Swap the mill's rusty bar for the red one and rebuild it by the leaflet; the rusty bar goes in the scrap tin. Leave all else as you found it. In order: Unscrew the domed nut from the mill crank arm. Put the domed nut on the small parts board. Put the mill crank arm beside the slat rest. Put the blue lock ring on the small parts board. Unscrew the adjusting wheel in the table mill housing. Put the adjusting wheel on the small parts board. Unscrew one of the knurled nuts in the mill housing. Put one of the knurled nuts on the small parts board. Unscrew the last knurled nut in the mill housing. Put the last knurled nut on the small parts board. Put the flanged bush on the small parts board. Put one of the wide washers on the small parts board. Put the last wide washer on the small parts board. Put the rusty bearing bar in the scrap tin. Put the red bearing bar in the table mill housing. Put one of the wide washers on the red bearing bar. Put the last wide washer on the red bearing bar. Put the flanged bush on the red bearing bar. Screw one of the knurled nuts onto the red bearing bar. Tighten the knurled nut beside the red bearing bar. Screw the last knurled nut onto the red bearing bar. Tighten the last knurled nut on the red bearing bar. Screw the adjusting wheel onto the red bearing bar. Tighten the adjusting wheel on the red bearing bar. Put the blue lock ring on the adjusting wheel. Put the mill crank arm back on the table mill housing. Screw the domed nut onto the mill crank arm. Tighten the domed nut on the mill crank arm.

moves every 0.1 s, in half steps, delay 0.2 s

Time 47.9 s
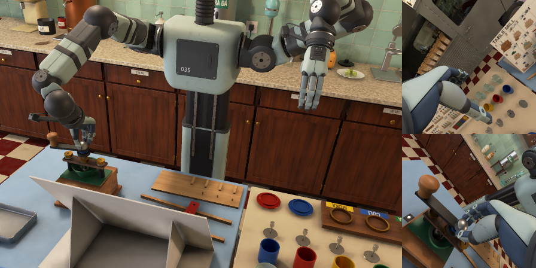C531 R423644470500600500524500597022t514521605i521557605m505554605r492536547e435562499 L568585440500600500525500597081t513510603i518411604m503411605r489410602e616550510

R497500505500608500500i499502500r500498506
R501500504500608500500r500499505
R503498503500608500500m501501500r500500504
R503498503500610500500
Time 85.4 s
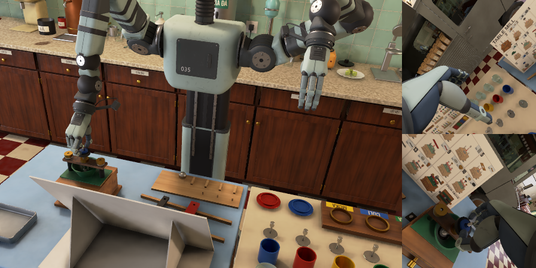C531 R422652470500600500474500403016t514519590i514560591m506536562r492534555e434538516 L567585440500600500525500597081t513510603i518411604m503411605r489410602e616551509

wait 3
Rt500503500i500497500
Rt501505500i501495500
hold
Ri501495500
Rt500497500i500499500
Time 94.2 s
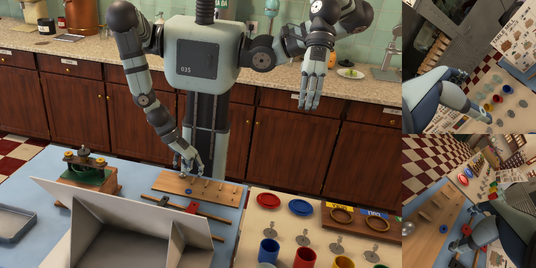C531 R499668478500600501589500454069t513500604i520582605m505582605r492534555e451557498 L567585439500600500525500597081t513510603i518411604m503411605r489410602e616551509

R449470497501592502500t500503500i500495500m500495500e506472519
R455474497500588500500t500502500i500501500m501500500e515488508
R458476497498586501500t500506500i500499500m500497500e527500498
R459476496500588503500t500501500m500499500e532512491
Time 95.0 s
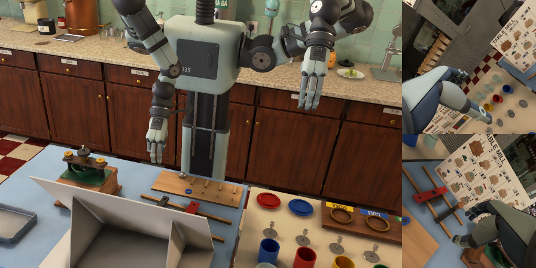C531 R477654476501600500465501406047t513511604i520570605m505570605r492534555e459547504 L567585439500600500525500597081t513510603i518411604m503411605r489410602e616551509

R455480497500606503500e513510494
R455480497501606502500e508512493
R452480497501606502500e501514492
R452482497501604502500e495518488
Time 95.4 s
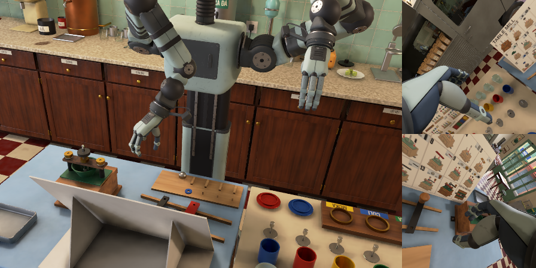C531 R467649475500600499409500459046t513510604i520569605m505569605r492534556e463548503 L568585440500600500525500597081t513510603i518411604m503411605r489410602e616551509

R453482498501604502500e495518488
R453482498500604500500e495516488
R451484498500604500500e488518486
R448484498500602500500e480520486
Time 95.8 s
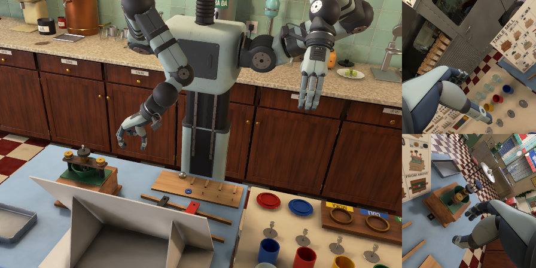C531 R458646474500600500404500528047t513510604i520569605m505569605r492534556e461550502 L567585439500600500525500597081t513510603i518411604m503411605r489410602e616551509

R444484496500602500500e468524485
R439486497500604500500e454526484
R435488499501604502500e441526490
R428492497501604502500e425532494
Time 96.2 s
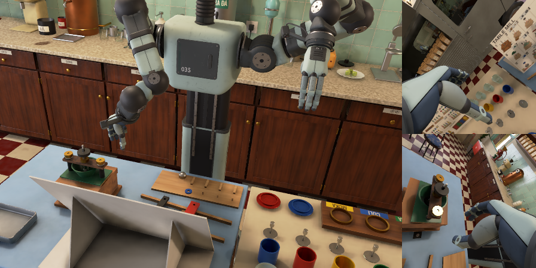C531 R447642472500600500453500588047t513510604i520569605m505569605r492534556e456554499 L568585440500600500525500597081t513510603i518411604m503411605r489410602e616551509

R422496496498598501500e415534497
R421510495498580501500e423540501
R431524497500558500500
R462534502500530500500
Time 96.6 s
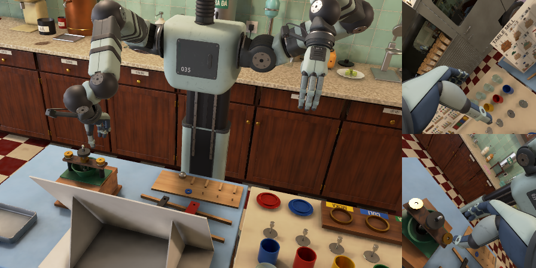C531 R432640471500600500529500596047t513510604i520569605m505569605r492534556e439560499 L567585440500600500525500597081t513510603i518411604m503411605r489410602e616551509

R490538504
R503534503
R503526503
hold
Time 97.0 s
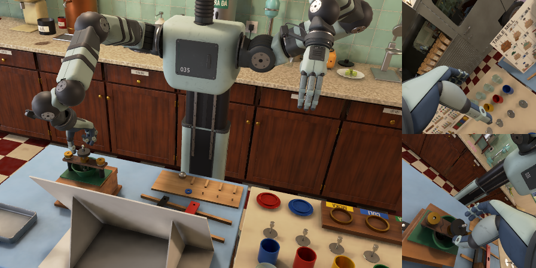C531 R422647470500600500554500584047t513510604i520569605m505569605r492534556e430568499 L567585440500600500525500597081t513510603i518411604m503411605r489410602e616551509

hold
hold
hold
R500500503
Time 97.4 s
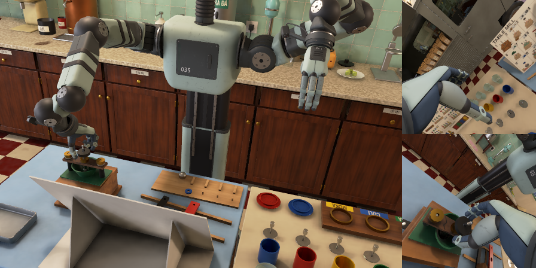C531 R423651470500600500553500585047t513510604i520569605m505569605r492534556e429570498 L567585440500600500525500597081t513510603i518411604m503411605r489410602e616551509

hold
Rt500504500i500496500m500496500
Rt500505500i500495500m500495500
hold
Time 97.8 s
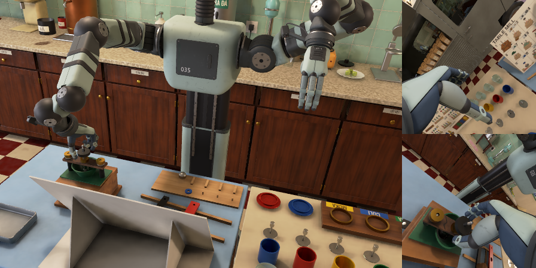C531 R423651470500600500553500585046t513510604i520569605m505568605r492534556e429570498 L567585440500600500525500597081t513510603i518411604m503411605r489410602e616551509

Rt500504500i500495500m500495500
Rt500504500i500495500m500495500
Rt500504500i500499500
Rt499504500i500501500m500501500
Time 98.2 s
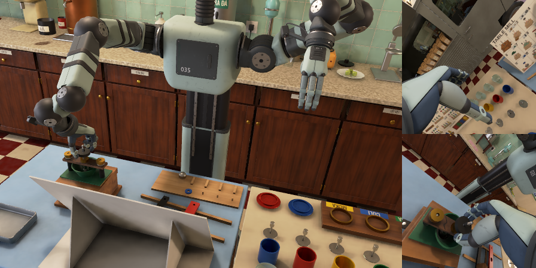C531 R423651470500600500553500585036t513515605i520564606m505563605r492534556e429570498 L567585440500600500525500597081t513510603i518411604m503411605r489410602e616551509

Rt499504500
Rt500505499i500495499m500496499r500500499
Rt501514496i499489498m500489497r500500498
Rt502523492i499483496m500484495
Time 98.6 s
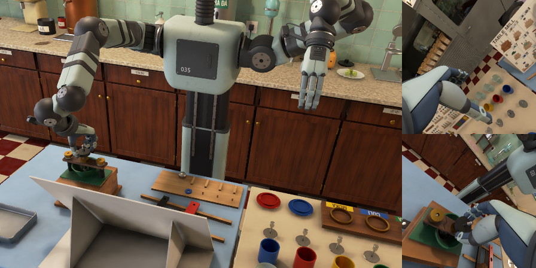C531 R423651470500600500553500585032t513519604i520564605m505563605r492534555e429570498 L567585439500600500525500597081t513510603i518411604m503411605r489410602e616551509

Rt503525491i498484496m500484495r500500497
R500498503500472500500t503526491i498484496
R500498503500426500500t502518495i498489498m500489497r500500498
R500498503500398500500t500519495r500500498
R497496503499392498500t497521493i499487497m500488496r500500498
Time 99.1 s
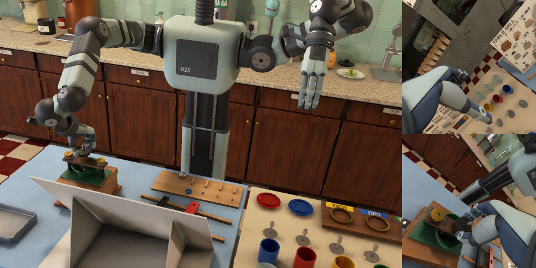C531 R423651470500600500546500589029t514520604i520562605m505561605r492534553e432570497 L567585440500600500525500597081t513510603i518411604m503411605r489410602e616551509

R497496503499390498500t493524492i499486497m500487496r500500498
R494498502500390500500t491524491i499485496m500486495r500500498
R497496503500390500500r500500498
R500496503502390499500t497525491i499487497r500501498
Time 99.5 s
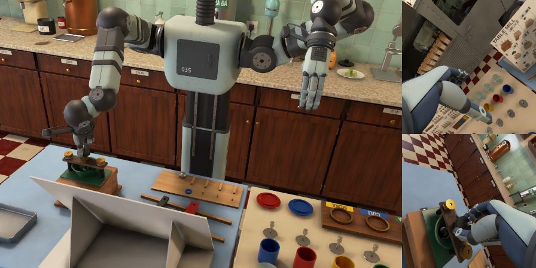C531 R423651470500600500469500595027t519521604i520561605m504560605r492534550e447561497 L568586439500600500525500597081t513510603i518411604m503411605r489410602e616551509

R501498504502390499500
R500498506499392498500
R500498506499392498500i498489497r500501499e495456531
R498498507499390498500
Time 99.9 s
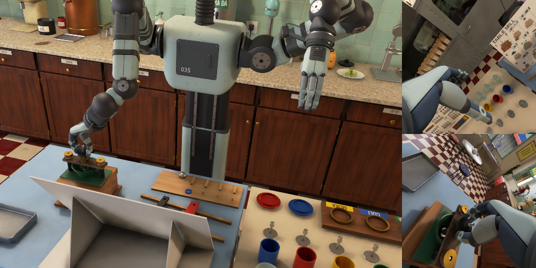C531 R423651469500600501408500540028t513520604i520559605m504561605r492535548e456550502 L567585439500600500525500597081t513510603i518411604m503411605r489410602e616551509

R498498507500390497500
R498498507500392497500
R498498507499400498500
R498498504499410498500
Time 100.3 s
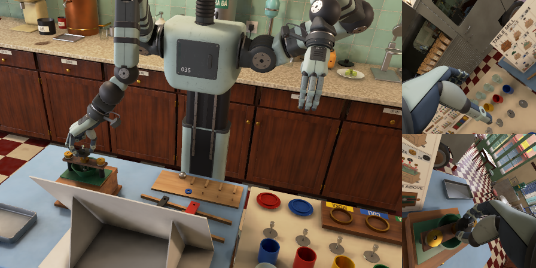C531 R423651470500600501414500450028t513520604i520559605m504561605r492536547e450539511 L567585439500600500525500597081t513510603i518411604m503411605r489410602e616551509

R498498504499416498500
R498500504499418498500
R497500503500420497500
R498500501500416497500
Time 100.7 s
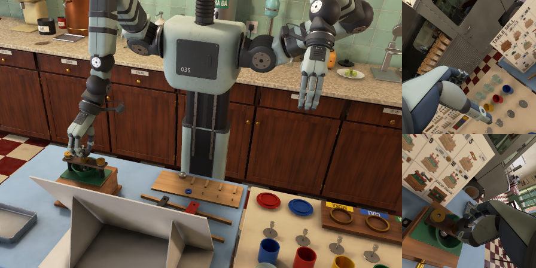C531 R423651470499600500457500410028t512520604i520559605m504561605r492536547e434537517 L567585440500600500525500597081t513510603i518411604m503411605r489410602e616551509

R498500501500404497500
R499500498500394497500
R499498498499388498500
R499498498499388498500
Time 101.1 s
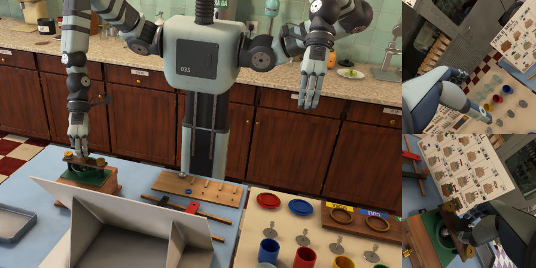C531 R423651470499600501521501402028t512519604i520559605m504561605r492536547e415541527 L567585440500600500525500597081t513510603i518411604m503411605r489410602e616551509

R500498497500388497500t501527490i499490497
R500498497500388497500
R500498497499388498500
R502498499500388500500
